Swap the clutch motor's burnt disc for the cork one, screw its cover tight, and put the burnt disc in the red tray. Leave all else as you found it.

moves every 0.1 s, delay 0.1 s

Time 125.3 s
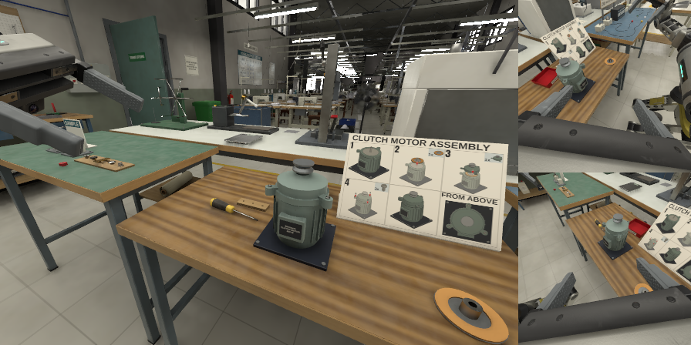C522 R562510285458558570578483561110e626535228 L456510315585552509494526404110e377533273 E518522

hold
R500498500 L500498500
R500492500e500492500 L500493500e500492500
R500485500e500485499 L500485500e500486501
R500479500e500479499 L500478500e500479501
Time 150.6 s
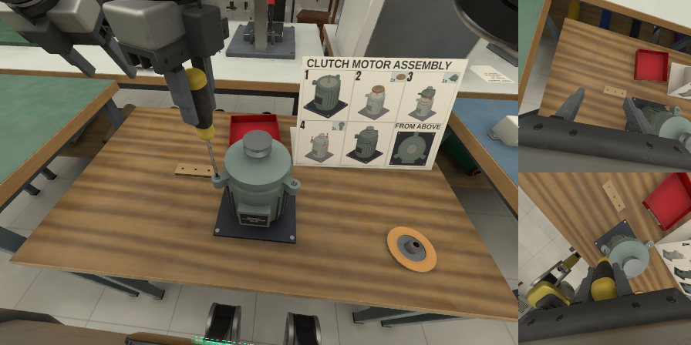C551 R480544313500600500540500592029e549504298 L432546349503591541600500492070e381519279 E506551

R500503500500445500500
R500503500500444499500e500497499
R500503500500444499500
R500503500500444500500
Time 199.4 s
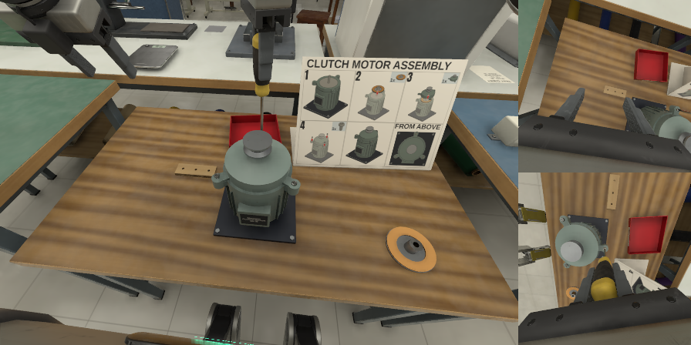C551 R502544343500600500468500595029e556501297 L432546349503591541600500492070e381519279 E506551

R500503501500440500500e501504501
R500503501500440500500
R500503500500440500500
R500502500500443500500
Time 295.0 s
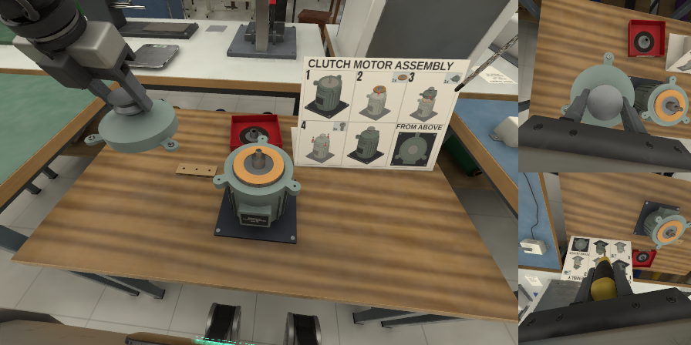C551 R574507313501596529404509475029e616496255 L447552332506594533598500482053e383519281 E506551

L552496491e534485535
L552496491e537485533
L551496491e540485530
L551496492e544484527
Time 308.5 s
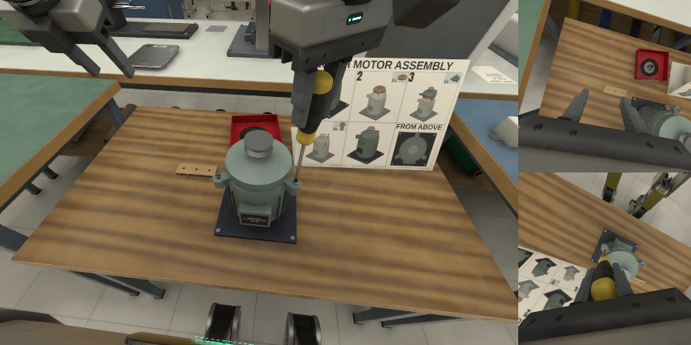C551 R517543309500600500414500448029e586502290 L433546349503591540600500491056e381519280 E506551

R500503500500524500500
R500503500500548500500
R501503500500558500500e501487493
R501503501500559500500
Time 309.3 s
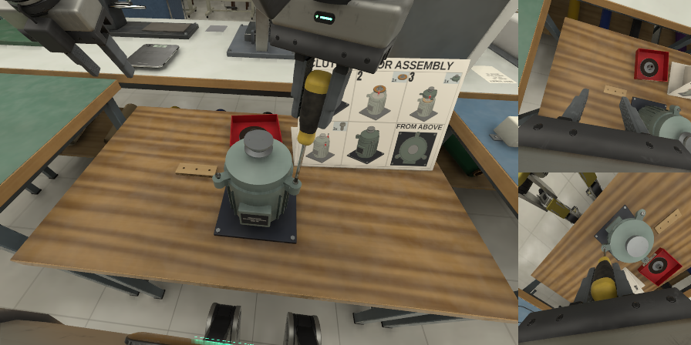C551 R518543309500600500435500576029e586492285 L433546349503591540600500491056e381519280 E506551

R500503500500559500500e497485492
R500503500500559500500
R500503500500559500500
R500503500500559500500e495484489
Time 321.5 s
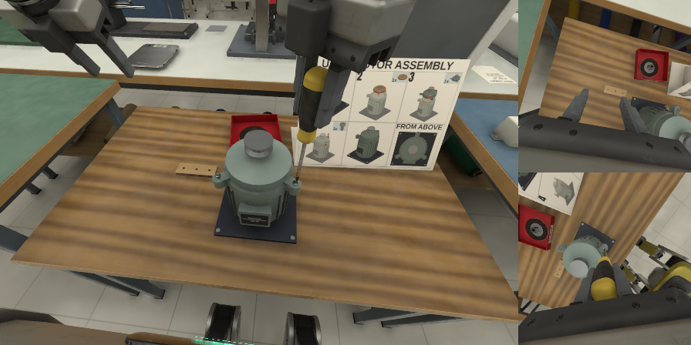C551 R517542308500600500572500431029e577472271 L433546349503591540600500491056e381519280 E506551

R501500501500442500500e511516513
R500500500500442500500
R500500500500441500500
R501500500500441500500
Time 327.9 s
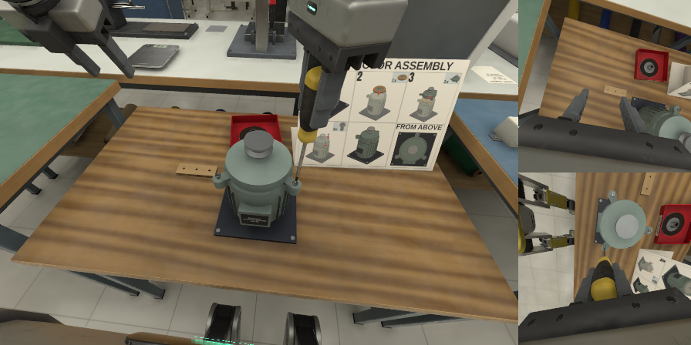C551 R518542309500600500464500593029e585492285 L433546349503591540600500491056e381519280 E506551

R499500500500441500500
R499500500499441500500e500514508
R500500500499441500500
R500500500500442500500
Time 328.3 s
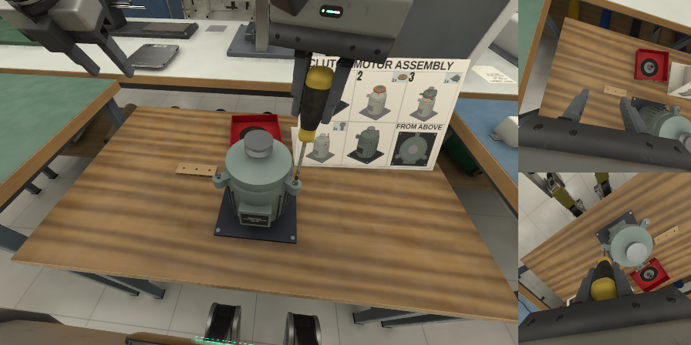C551 R517542309500600500402500521029e586499289 L433546349503591540600500491056e381519280 E506551

R499500500500442500500e499512506
R499501500500445500500
R500505500500465500500
R500509499
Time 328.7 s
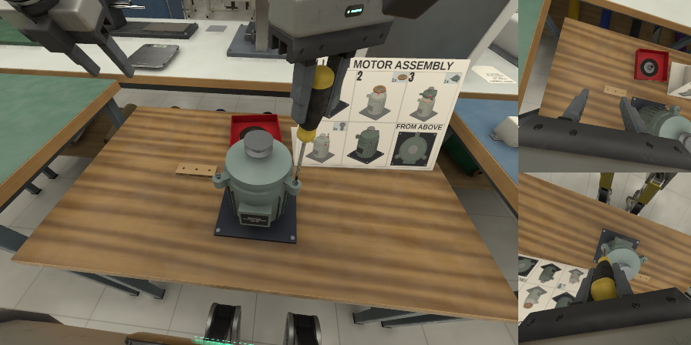C551 R517542309500600500417500444029e585505291 L433546349503591540600500491056e381519280 E506551

R500507500500498500500
hold
hold
hold
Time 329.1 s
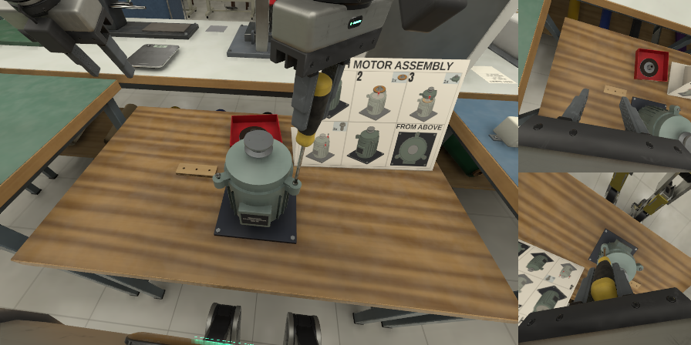C551 R517544309500600500420500440029e586505292 L433546349503591540600500491056e381519280 E506551

R500503500500525500500
R500503500500549500500e501489495
R500503500500558500500
R501503500500559500500
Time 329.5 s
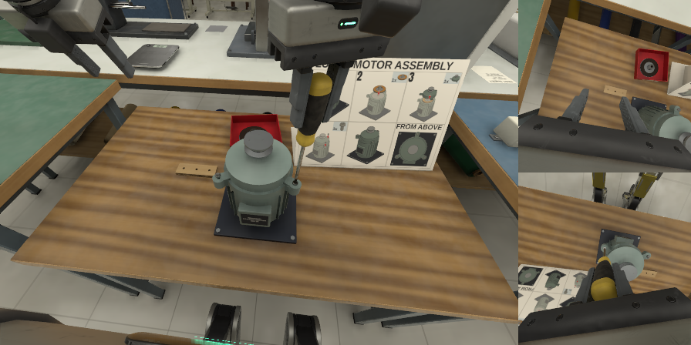C551 R517544309500600500400500492029e586502290 L433546349503591540600500491056e381519280 E506551

R501503500500560500500e501486493
R501503500500560500500
R500503500500560500500
R500503500500560500500e499486492
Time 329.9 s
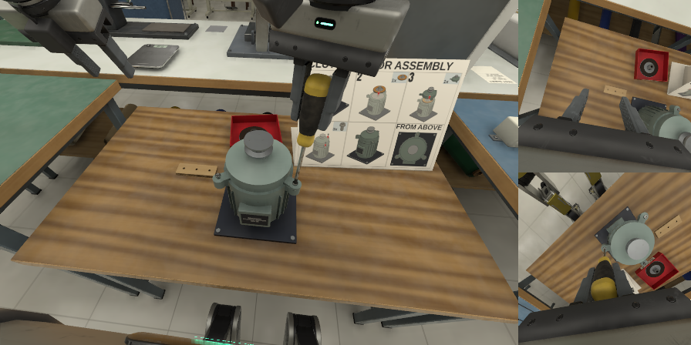C551 R518544309500600500422500563029e586497288 L433546349503591541600500491056e381519280 E506551

R500503500500560500500
R500503500500560500500
R500503500500560500500e498484491
R500503500500560500500
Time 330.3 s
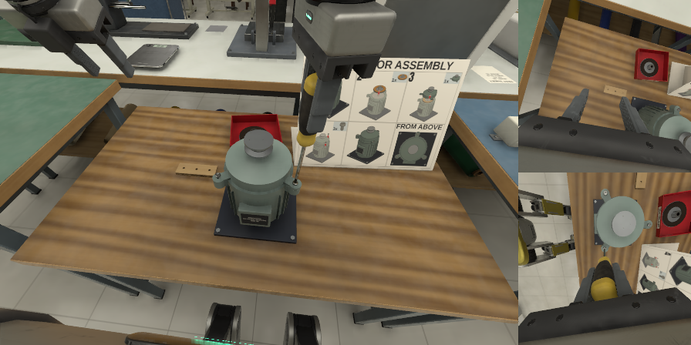C551 R518544309500600500509500600029e585490283 L433546349503591540600500491056e381519280 E506551

R500503500500560500500
R500503500500560500500e494483489
R500503500500560500500
R499503500500560499500
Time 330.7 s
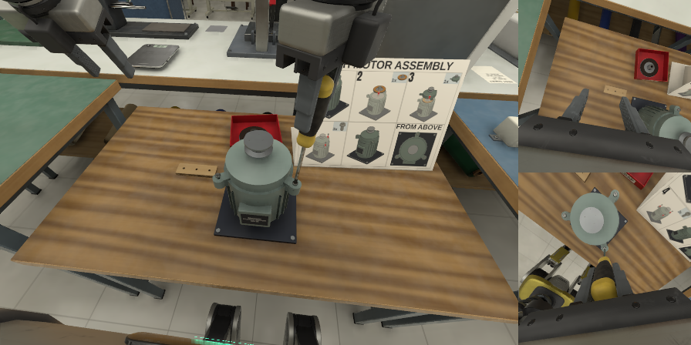C551 R518544309500600500576501566029e584484280 L433546349503591540600500491056e381519280 E506551

R499503500500559499500
R500503500500560500500e490482486
R500503500500560500500
R500503500500560500500
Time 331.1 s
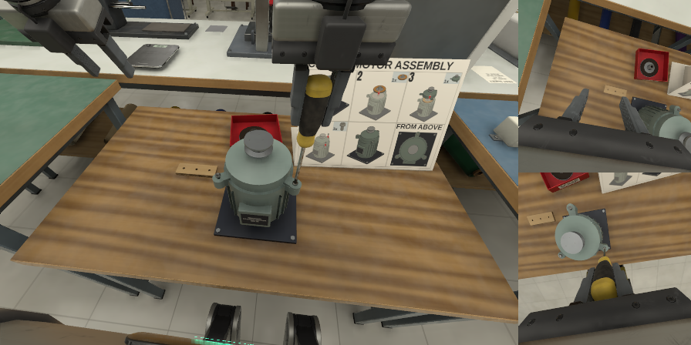C551 R517544309500600500599500484029e580477275 L433546349503591540600500491056e381519280 E506551

R499503500500560499500
R500502500500556499500e483482485
R500497500500536500500
R500493500500510500500
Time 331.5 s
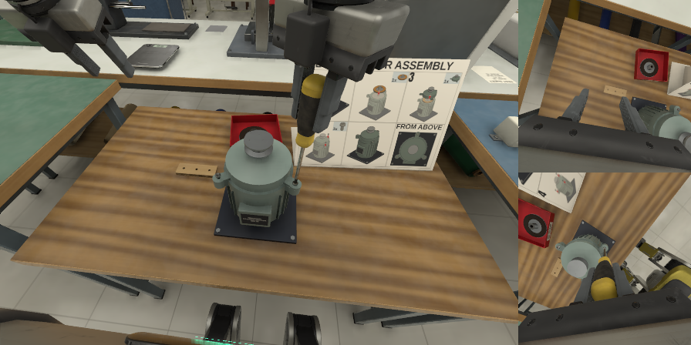C551 R517544309500600500554500416029e574469268 L433546349503591540600500491056e382519280 E506551

R500493500500478500500
R500497500500454500500
R501500500500444500500
R501500500500442500500e512516513
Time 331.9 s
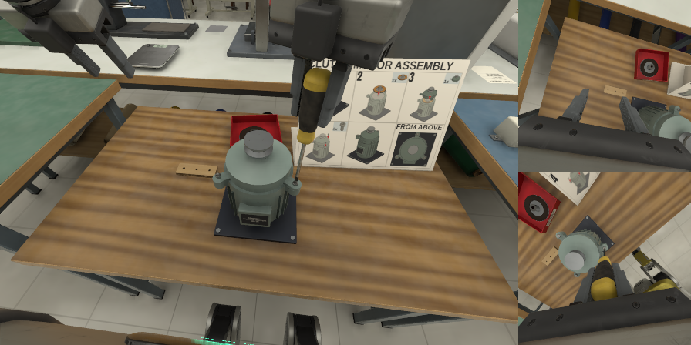C551 R517542308500600500585500447029e576472270 L433546349503591540600500491056e381519280 E506551

R500500500500442500500
R500500500500442500500
R501500501500442500500
R501500500500441500500e508516511
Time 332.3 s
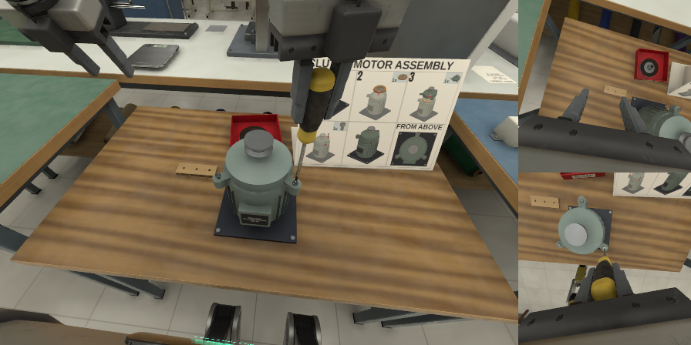C551 R517542308500600500591500541029e582481278 L433546349503591540600500491056e381519280 E506551

R500500500499441500500
R500500500499442500500
R500500501500442501500e505515510
R500500501500441501500
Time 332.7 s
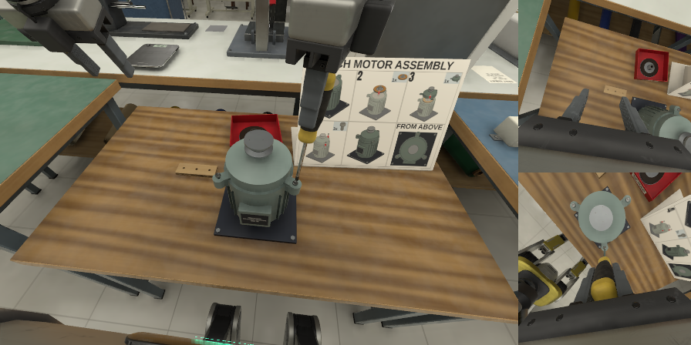C551 R518542309500600500538500592029e584486281 L433546349503591540600500491056e381519280 E506551

R500500500500441500500
R500500500500442500500e501514508
R500500500500442500500
R500500500500441500500
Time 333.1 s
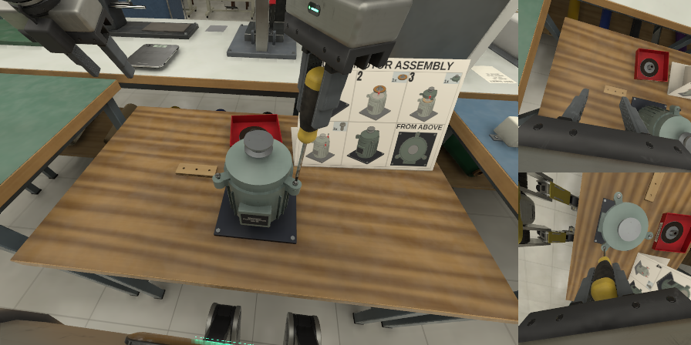C551 R518542309500600500444500583029e586494286 L433546349503591540600500491056e381519280 E506551

R500500501500441500500e500514508
R499500501500441500500
R499500500500441500500
R499500500500442500500e498512506
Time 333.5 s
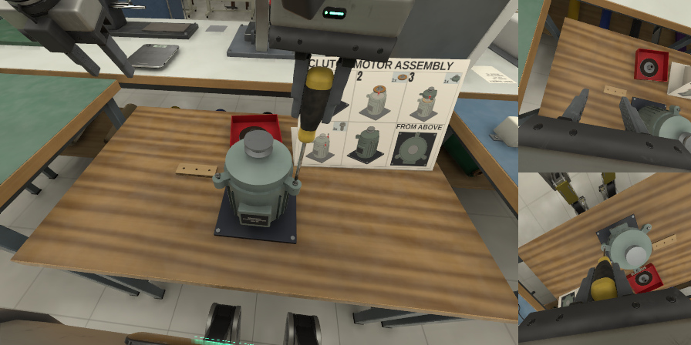C551 R517542309500600500402500521029e586499289 L433546349503591540600500491056e381519280 E506551

R500500500500442500500
R499500500500445500500
R500505499500465500500
R500509499500487499500
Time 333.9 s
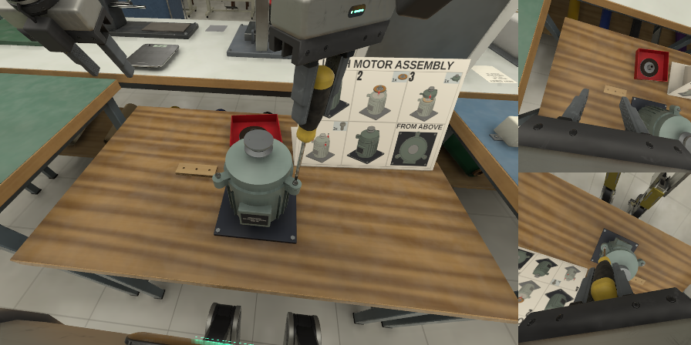C551 R517543309500600500419500442029e585506292 L433546349503591540600500491056e381519280 E506551

R500507500
R500503500
hold
hold
R500503500500523500500e502493497
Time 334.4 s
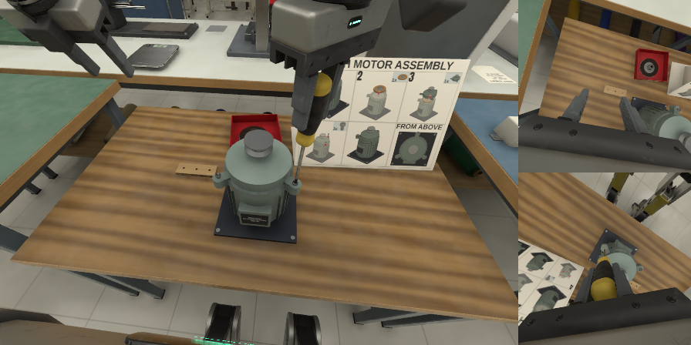C551 R517544309500600500420500440029e585506292 L433546349503591541600500491056e381519280 E506551

R501503500500547500500
R501503500500556500500
R501503501500557500500
R500503501500557500500e501486493
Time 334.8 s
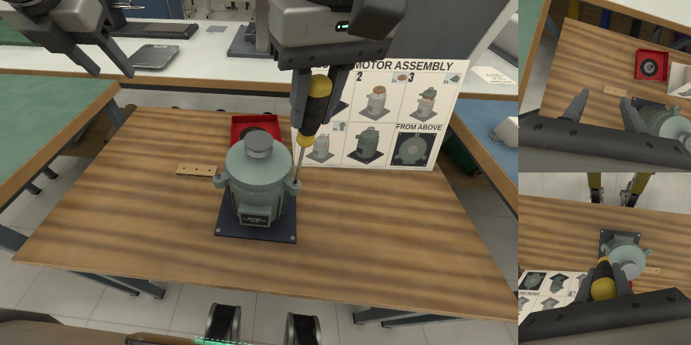C551 R517544309500600500400500499029e586502290 L433546349503591540600500491056e381519280 E506551

R500503500500558500500
R501503500500558500500
R501503500500557500500
R501503500500557500500e500486492
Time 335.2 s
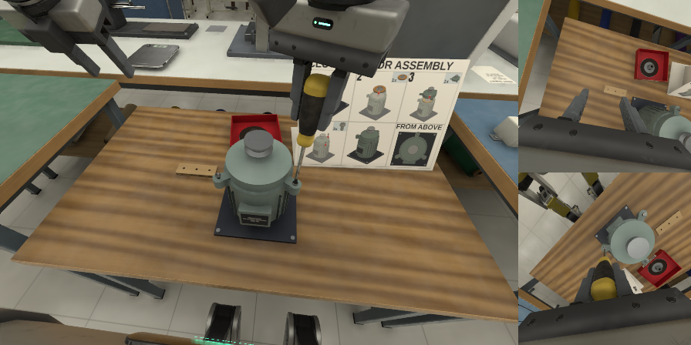C551 R518544309500600500432500574029e586497287 L433546349503591540600500491056e381519280 E506551

R500503500500557500500
R500503500500558500500
R500503500500558499500
R500503500500557499500e497484491
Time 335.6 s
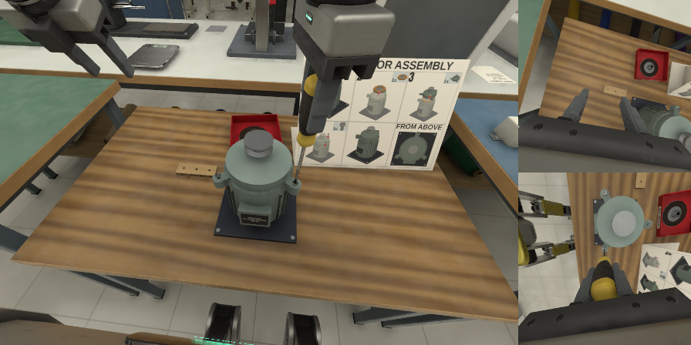C551 R518544309500600500499500600029e586492285 L433546349503591540600500491056e381519280 E506551

R500503500500557500500
R500503499501557500500
R500503500500557499500e494483489
R500503500500557499500
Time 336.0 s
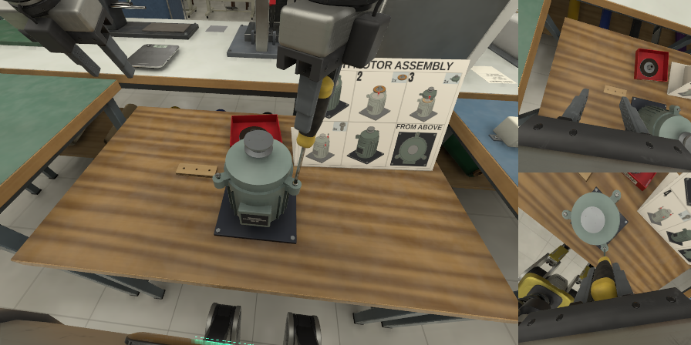C551 R517544309500600500573500568029e584486281 L433546349503591541600500491056e381519280 E506551

R500503500500558500500
R500503500500558500500
R500503500500557500500e489482487
R499503500500557499500
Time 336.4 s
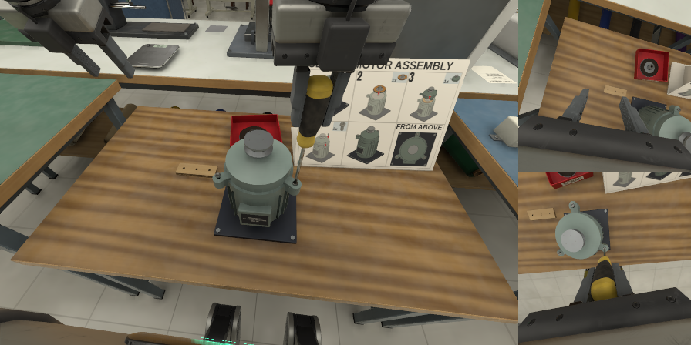C551 R517544309500600500600500491029e581479276 L433546349503591540600500491056e381519280 E506551

R499503500500558499500
R500503501500559500500
R501503501500555500500
R500503501500536500500
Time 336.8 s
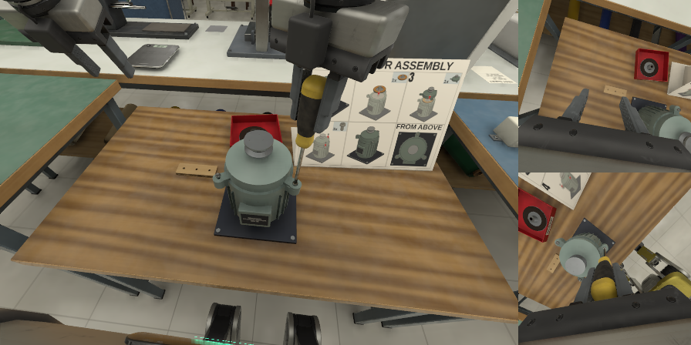C551 R517544309500600500554500416029e575470270 L433546349503591540600500491056e381519280 E506551

R500503500500516500500
hold
hold
R501502500500496500500
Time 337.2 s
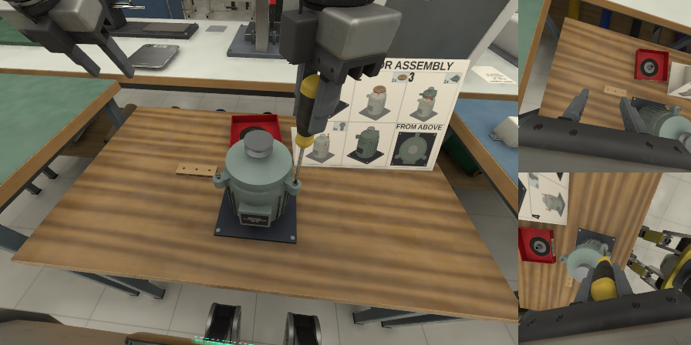C551 R517544309500600500537500407029e573469269 L433546349503591540600500491056e381519280 E506551

R501501500499490500500
R501495500499492500500
R501487500500493500500
R501484501500475500500e506503501
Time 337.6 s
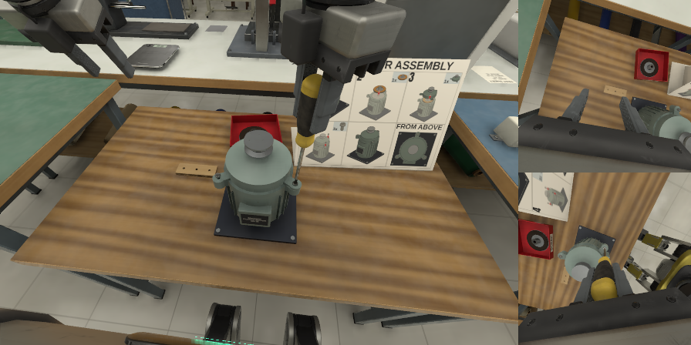C551 R517544309500600500545500411029e575470269 L433546349503591540600500491056e381519279 E506551

R503486504500453500500e511510508
R505488509500442500500e514516514
R507487513500440500500e513518515
R507488517500440500500e509519516
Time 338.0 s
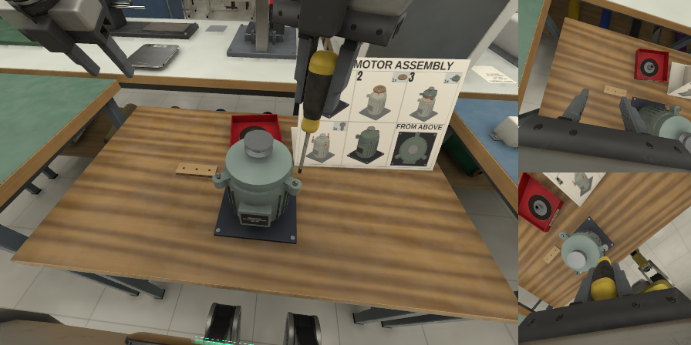C551 R518538310500600500587500451029e579474272 L433546349503591540600500491056e381519280 E506551

R507489521500440500500e505518517
R505492525500440500500e500518518
R502495528500440500500e495519519
R497498529500440500500e489519520
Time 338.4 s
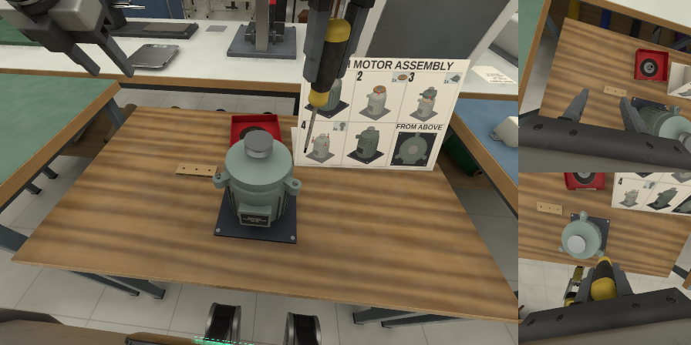C551 R521533321500600500588500547029e580484281 L433546349503591541600500491056e381519280 E506551

R493499529500440500500e485518520
R488500528500440500500e480516519
R484500526500440500500e475515517
R481500523500440500500e473514514
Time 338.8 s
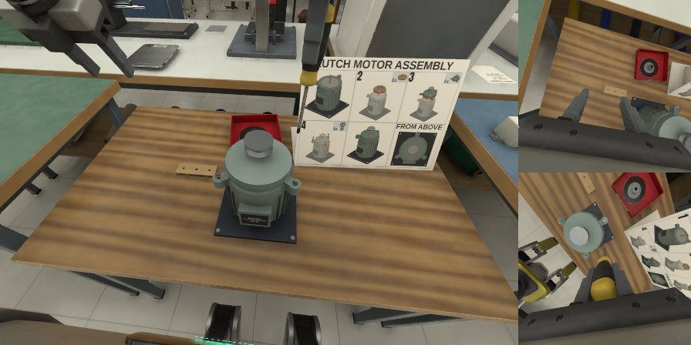C551 R519532332500600499530500595029e575490288 L433546349503591541600500491056e381519280 E506551

R479501520500440501500e472512512
R479501515501439501500
R479502511501439500500
R481501507500440500500
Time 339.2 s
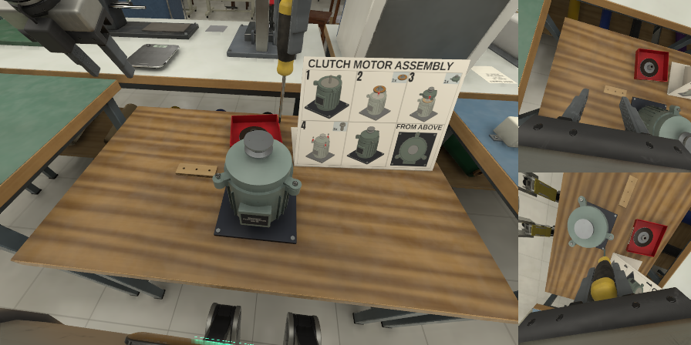C551 R510533340500600500444500583029e563495294 L433546349503591540600500491056e381519280 E506551

R483501505500440500500
R488502503500440500500
R492502502500444500500
R496501501500465500500
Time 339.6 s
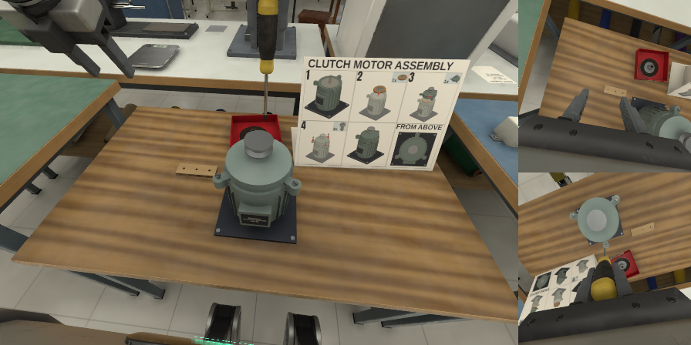C551 R503533343500600500400500509029e554499296 L433546349503591540600500491056e381519280 E506551

R499500500500487500500
hold
hold
R501506500500499500500
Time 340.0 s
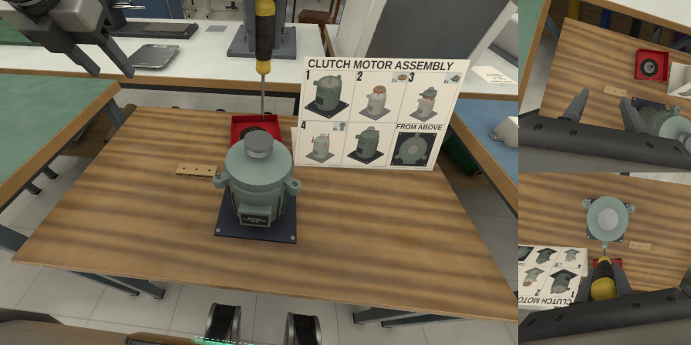C551 R502534343500600500403500477029e553500296 L433546349503591540600500491056e381519280 E506551

R501513500500498500500
R501517500500498501500
R500516500500498501500
R500513500
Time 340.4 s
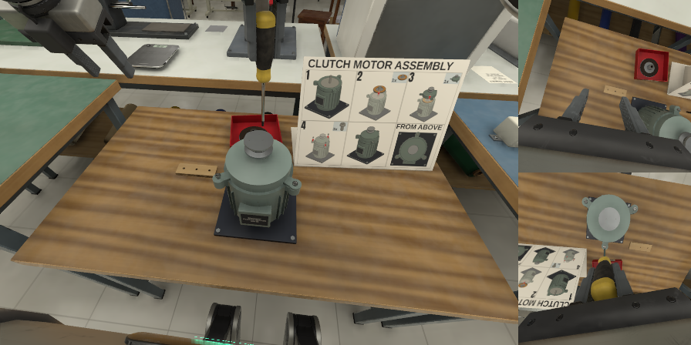C551 R503539343500600500403500475029e556503298 L433546349503591540600500491056e381519280 E506551

R500510500
R500508500
R500506500
R500503500
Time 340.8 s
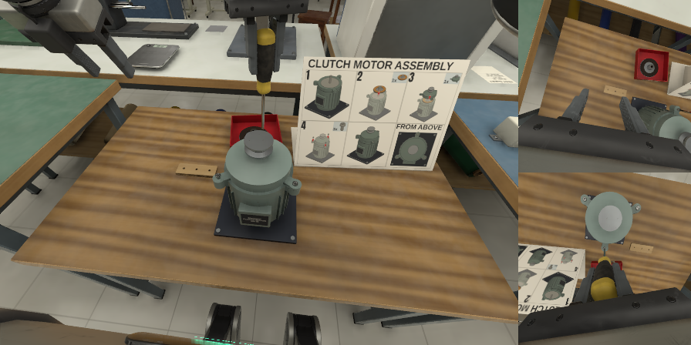C551 R503543343500600500403500474029e557504298 L433546349503591540600500491056e381519280 E506551

hold
hold
R500503500500524500500
R500503500500549500500e500494498
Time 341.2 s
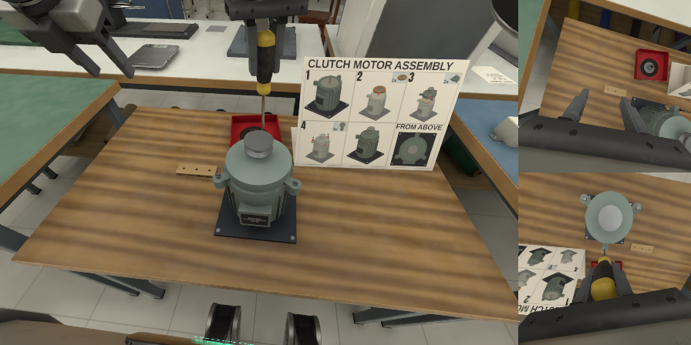C551 R503543343500600500401500487029e557504298 L433546349503591540600500491056e381519280 E506551

R500503500500559500500
R500503500499560500500
R500503500499560500500
R500503500500560500500
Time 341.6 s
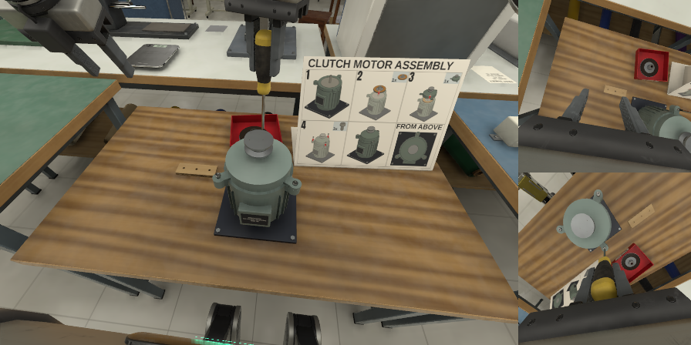C551 R503543343500600500427500568029e557501297 L433546349503591540600500491056e381519280 E506551

R500503499500560500500
R500503500500560500500
R500503500499560500500
R500503500499560500500e498492497
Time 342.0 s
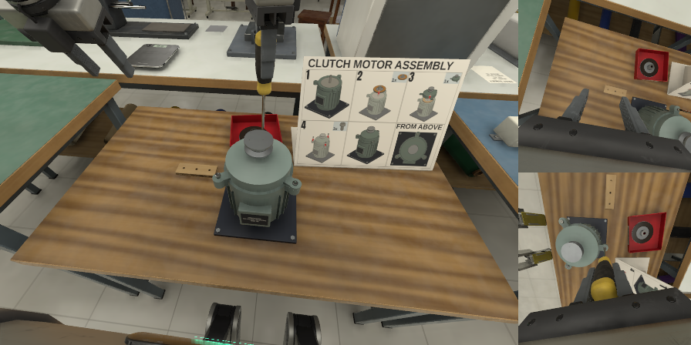C551 R503543343499600500506500600029e557499296 L433546349503591540600500491056e381519280 E506551

R499503500500560499500
R499503500500560499500
R499503500500560500500
R500503500500560500500
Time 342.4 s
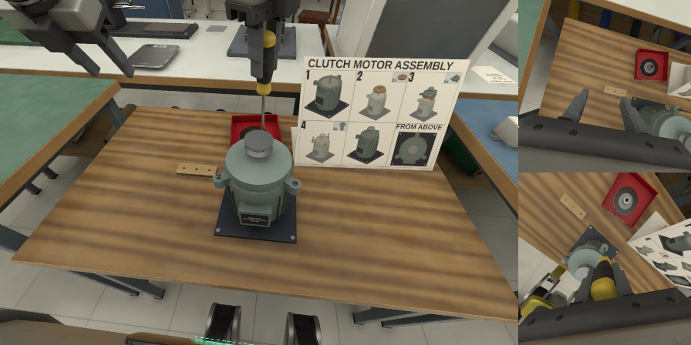C551 R503543343500600500581500559029e556496295 L433546349503591541600500491056e381519280 E506551

R499503500500560500500
R499503500500560500500
R499503501499560500500e494491495
R499503501499560500500
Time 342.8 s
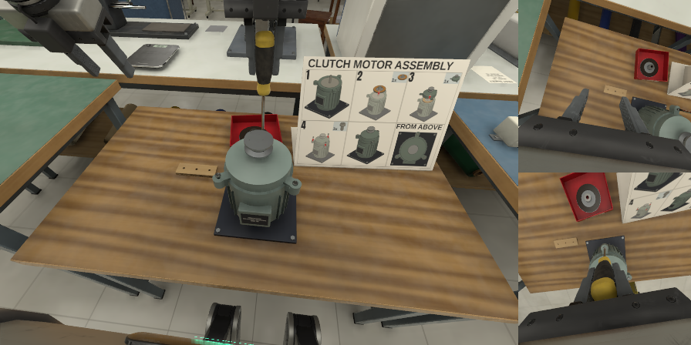C551 R503543343499600500597501475029e555492293 L433546349503591540600500491056e381519280 E506551

R499503500500560499500
R499503500500560499500
R500503501500560500500
R500502501499556500500
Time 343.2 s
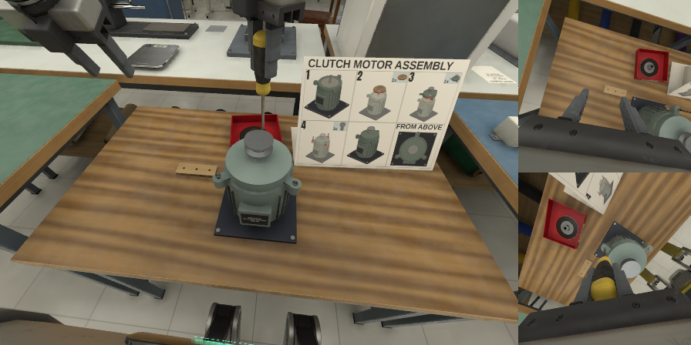C551 R502543343500600500542500409029e553489291 L433546349503591540600500491056e381519280 E506551

R500498501500536500500
R500493500500510499500
R500493500500478500500
R500496499500454500500
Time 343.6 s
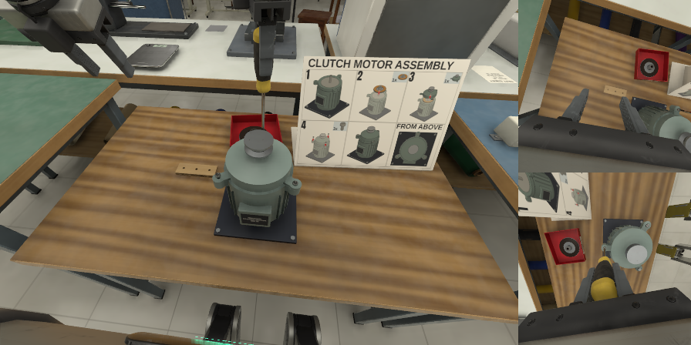C551 R502542343500600500518500402029e552488290 L433546349503591540600500491056e381519280 E506551

R500500500500444500500
R500500500500442500500
R500500499500441500500
R500500499500441500500e504504502
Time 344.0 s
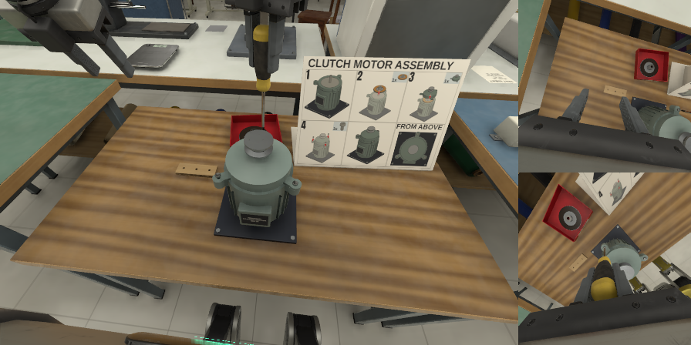C551 R503541343500600500590500457029e554492292 L433546349503591540600500491056e381519280 E506551

R500500500500442500500
R500500500500442500500
R501500500500441501500
R501499500500441501500
